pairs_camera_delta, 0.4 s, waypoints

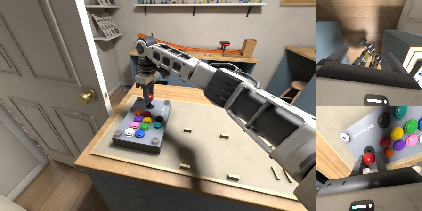R -39 -32 577, 0 81 59, -44 53 -72, 33. L -409 186 124, 0 80 59, 42 -54 73, 110. Base. Camera 418, 0 -81 -59

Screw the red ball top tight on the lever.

R: position x=+0 y=+0 z=+0 rotation rx=+0.1 ry=+0.4 rz=+0.3 grip=+11 | L: position x=+0 y=+0 z=+0 | base forward=+0 left=+0 turn_left=+0.0
